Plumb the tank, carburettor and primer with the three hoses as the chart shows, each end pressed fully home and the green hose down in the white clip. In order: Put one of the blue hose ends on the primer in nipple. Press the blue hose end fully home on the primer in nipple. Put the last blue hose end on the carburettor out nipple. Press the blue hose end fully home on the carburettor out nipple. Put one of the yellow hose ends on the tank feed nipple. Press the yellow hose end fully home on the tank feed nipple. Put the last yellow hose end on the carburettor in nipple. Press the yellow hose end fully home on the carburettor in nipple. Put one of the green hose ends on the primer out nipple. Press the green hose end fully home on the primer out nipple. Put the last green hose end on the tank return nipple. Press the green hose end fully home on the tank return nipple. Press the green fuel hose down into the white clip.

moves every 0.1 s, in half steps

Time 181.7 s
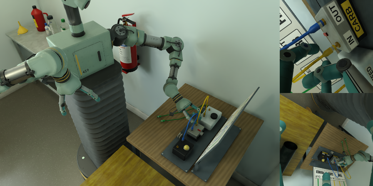C544 R430654407508596526562475574142t500418647i571541647m429541647e359614378 L571749449558545432471589534034t500471602i520489646m480489646e546682546

hold
L498498501
Li491505500m509505500
Li480511494m520511494
Li481511493m519511493
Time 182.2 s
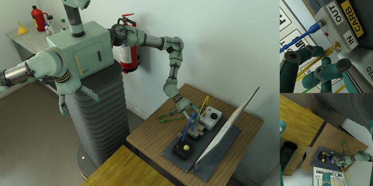C544 R430654407508596526562475574142t500418647i571541647m429541647e359614378 L571749449558544432471590534018t500471602i510495645m490495645e546682546

Li487507494
Li481509489m519509489
Li480509488m520509488
L498502501501500502500i480508488
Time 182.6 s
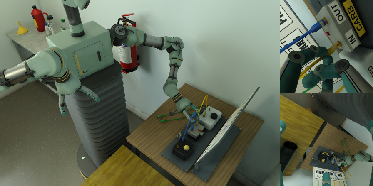C544 R430654407508596526562475574142t500418647i571541647m429541647e359614378 L571748449558544432472590534015t500471602i509499645m491499645e546681546

Li480506488m519506488
hold
hold
L499504502499500504500
L501506502496500507500
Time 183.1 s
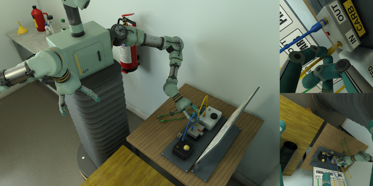C544 R430654407508596526562475574142t500418647i571541647m429541647e359614378 L571748449558545432471589534015t500471602i509499645m491499645e546681546

L501510502494500509500
L501514504494500509500e501500498
L499520504496500507500
L497524505
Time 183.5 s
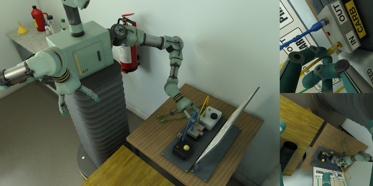C544 R430654407508596526562475574142t500418647i571541647m429541647e359614378 L571749449556544430468590530015t500471602i508497645m491497645e546681546

L495526505
L497526505
L497524505
hold
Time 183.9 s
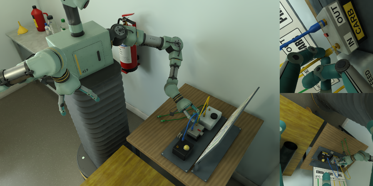C544 R430654407508596526562475574142t500418647i571541647m429541647e359614378 L571750449556543430468590529018t500471602i509494646m491494645e546682546

hold
hold
L497524505
L496530507
L494538509
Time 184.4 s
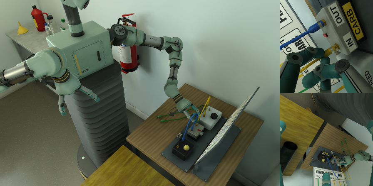C544 R430654407508596526562475574142t500418647i571541647m429541647e359614378 L571750449557543429468590529019t500471602i509492646m491492646e546682546

L491544510
L491544510
L494540509
L494538509
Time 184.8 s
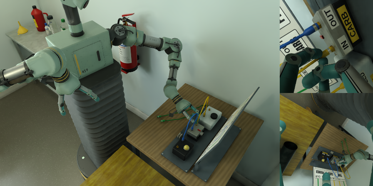C544 R430654407508596526562475574142t500418647i571541647m429541647e359614378 L571752450557542429469591529023t500471602i509488647m491488646e545684546

hold
hold
hold
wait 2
L497526503
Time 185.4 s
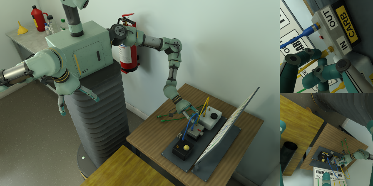C544 R430654407508596526562475574142t500418647i571541647m429541647e359614378 L571753450557542429469591528025t500471602i509486647m491486646e545685546

L499516502
L502504499
L503492497
L503488497
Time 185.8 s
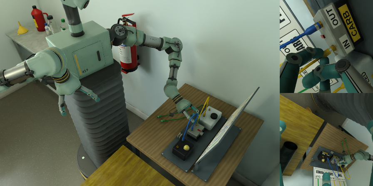C544 R430654407508596526562475574142t500418647i571541647m429541647e359614378 L571751450556543430468590529019t500471602i509492646m491492645e546683546

L503488497
L501492498
hold
L498498501
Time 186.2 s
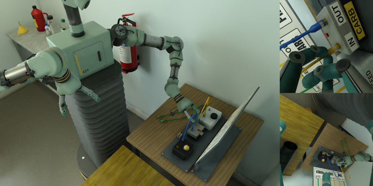C544 R430654407508596526562475574142t500418647i571541647m429541647e359614378 L572749449556545430467589530015t500471602i508499645m491499644e546682547

hold
hold
Li499499497m501499497
Li513492498m487492498
hold
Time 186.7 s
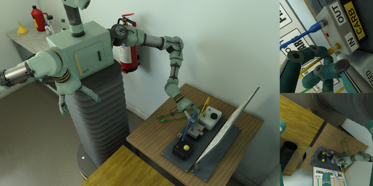C544 R430654407508596526562475574142t500418647i571541647m429541647e359614378 L572750449556545430466589531018t500471602i511498643m489498643e546682547

Li513492498m487492498
Li506495502m494495502
Li500497504m500497504
Li497499504m503499504
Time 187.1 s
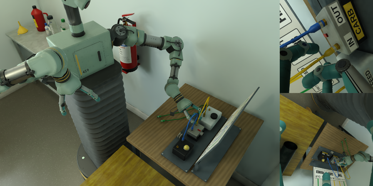C544 R430654407508596526562475574142t500418647i571541647m429541647e359614378 L572750449556545430466589531036t500471602i522490644m478489644e546682547

hold
Lm503501501
Lm502500501
hold
hold
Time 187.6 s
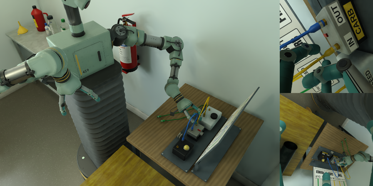C544 R430654407508596526562475574142t500418647i571541647m429541647e359614378 L572750449556545430466589531032t500471602i519490646m482489647e546682547

L495496505
L491494510500498500500
L480490520501496502500e502490507
L470486527500492506500
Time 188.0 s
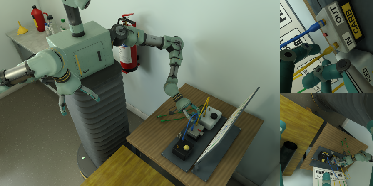C544 R430654407508596526562475574142t500418647i571541647m429541647e359614378 L570749451556546431465589530032t500471602i519490646m482489647e546681548

L456482534503482513500
L444480537505474520500
L432480536509462529500
L427482534510454538500
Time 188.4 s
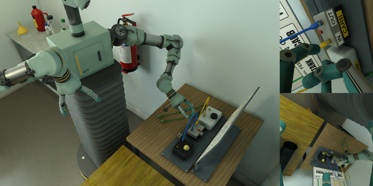C544 R430654407508596526562475574142t500418647i571541647m429541647e359614378 L561746457560555442449582526032t500471602i519490646m482489647e546680550

L426488530513452545500e505508466
L430492529516452550500
L437498524516458554500
L446506523519464561500
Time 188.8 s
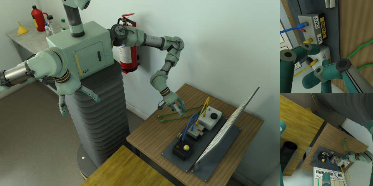C544 R430654407508596526562475574142t500418647i571541647m429541647e359614378 L549746462553577464422561514032t500471602i519490646m482489647e547681545

L455512519518472565500
L462518517519476569500
L467518516516480571500
L467520514516480573500
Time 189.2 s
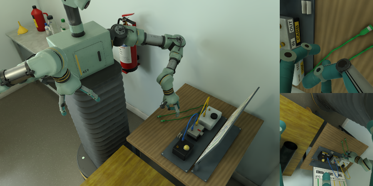C544 R430654407508596526562475574142t500418647i571541647m429541647e359614378 L542750466522595478403524506031t500471602i519490646m482489647e548677543

L467520514516480573500
L467522514516480571500
L469522516516482571500
L469522514515482568500
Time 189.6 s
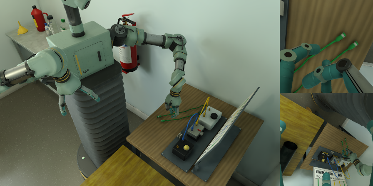C544 R430654407508596526562475574142t500418647i571541647m429541647e359614378 L536755468483598488402482495032t500471602i519490646m482489647e549675543

L472518513512484561500
L475516510511486551500
L481510507507490537500
L488506507504494524500
